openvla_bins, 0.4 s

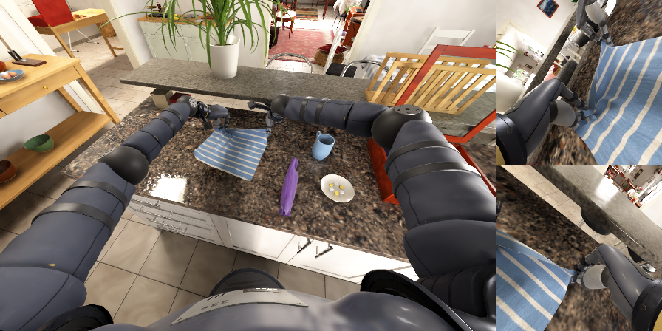R 92 -165 767, -10 60 79, 14 -78 61, 0, tips 16 38 126, 24 51 126, 7 49 126, -10 43 56, -22 42 51. L -112 -186 786, 8 39 92, -80 58 -17, 0, tips 13 -35 125, 23 -46 124, 8 -51 127, -10 -43 56, -22 -42 51. Base. Head -6 52. Camera 548, 0 -62 -78

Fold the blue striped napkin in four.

137 126 130 128 128 128 0 128 128 128 128 128 128 128 128 128 128 128 128 128 128 128 136 127 129 130 128 128 0 128 128 128 128 128 128 128 128 128 128 128 128 128 128 128 128 128 128 128 128
